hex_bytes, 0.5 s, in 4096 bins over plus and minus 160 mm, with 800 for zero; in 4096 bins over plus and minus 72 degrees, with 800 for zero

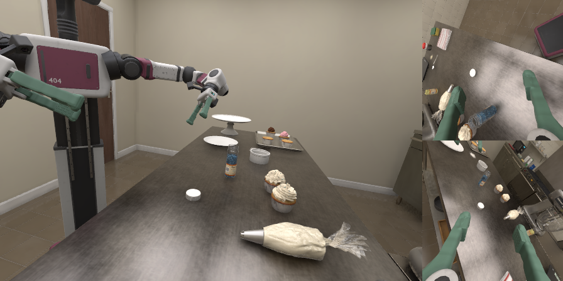R -263 65 378, 81 43 40, 57 -38 -73, 76. L -45 124 748, -31 75 -59, -48 41 78, 100. Camera 318, 3 27 96, 100 -10 0

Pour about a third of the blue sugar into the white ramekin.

7967BA7B67228A49803D737B76198DAA583D436000
